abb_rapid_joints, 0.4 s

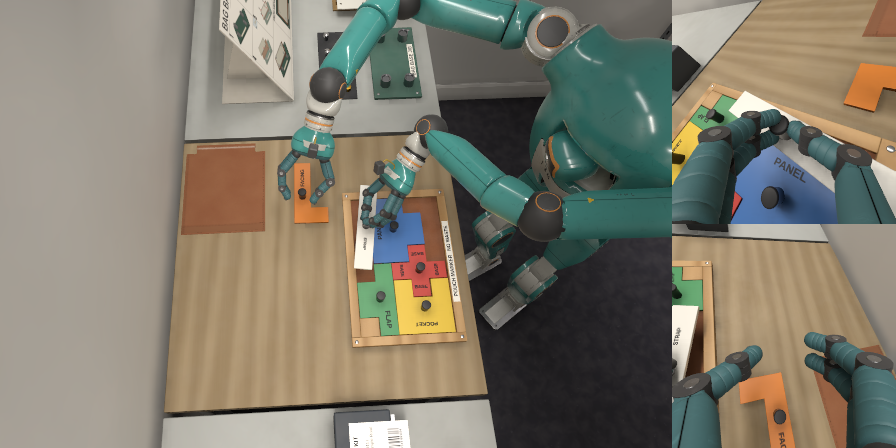R joints 79 77 -55 88 -83 46 -118, 662 -274 155, 57 43 -70, 75 -63 22, 41, tips 0 -30 145, 12 28 146, -12 28 146. L joints 110 -4 -86 64 -141 94 -7, 547 -175 81, 77 20 -60, -4 -93 -36, 6, tips 0 11 145, 12 -11 146, -12 -12 147. Torso joints 435. Base. Camera 899 208 1158, -24 -35 -91, -84 54 2
T_ROB_R: MoveAbsJ [79.2,76.9,-54.8,88.5,-83.1,45.8,-118.0], vmax, fine, tool0;
T_ROB_R: g_MoveTo 40.5;
T_ROB_R: Set_thumb [0.0,-29.8,144.9];
T_ROB_R: Set_index [11.5,27.6,146.3];
T_ROB_R: Set_middle [-11.5,28.1,146.3];
T_ROB_L: MoveAbsJ [109.9,-4.1,-86.4,64.0,-140.8,94.4,-7.2], vmax, fine, tool0;
T_ROB_L: g_MoveTo 5.6;
T_ROB_L: Set_thumb [0.0,11.1,144.7];
T_ROB_L: Set_index [11.5,-11.1,146.2];
T_ROB_L: Set_middle [-11.5,-12.0,146.8];
Set_torso [435.5];
Set_base [0.0,0.0,0.0];

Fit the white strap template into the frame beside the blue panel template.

T_ROB_R: g_MoveTo 40.6;
T_ROB_R: Set_thumb [0.0,-29.6,144.9];
T_ROB_R: Set_index [11.5,27.6,146.2];
T_ROB_R: Set_middle [-11.5,27.8,146.2];
T_ROB_L: MoveAbsJ [107.5,-9.0,-88.1,52.8,-141.1,93.5,-5.7], vmax, fine, tool0;
T_ROB_L: g_MoveTo 0.0;
T_ROB_L: Set_thumb [0.0,-4.9,136.9];
T_ROB_L: Set_index [11.5,-0.7,141.7];
T_ROB_L: Set_middle [-11.5,5.5,138.3];
Set_base [0.2,0.0,0.0];
